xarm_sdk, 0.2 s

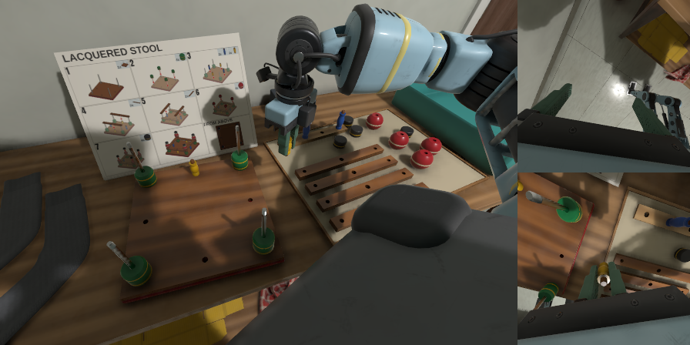R 465 -352 119, 0 -1 -100, 22 -97 1, 19. L 303 547 156, 0 0 -100, 0 -100 0, 110. Base. Head -39 47. Camera 192 -50 463, 53 -43 -73, -63 -78 0
right.set_servo_cartesian([465.5, -352.4, 118.8, 179.6, -0.1, 12.9])
right.set_gripper_position(144)
left.set_servo_cartesian([303.2, 547.4, 156.1, -180.0, 0.0, 0.1])
left.set_gripper_position(850)
base.move(0.0, 0.0, 0.0)
head.move(-38.9, 46.9)

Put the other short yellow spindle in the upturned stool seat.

right.set_servo_cartesian([451.8, -302.5, 109.2, 180.0, 0.1, 13.2])
right.set_gripper_position(0)
left.set_servo_cartesian([303.2, 547.7, 156.0, -180.0, 0.0, 0.1])
base.move(-0.1, -0.1, 0.0)
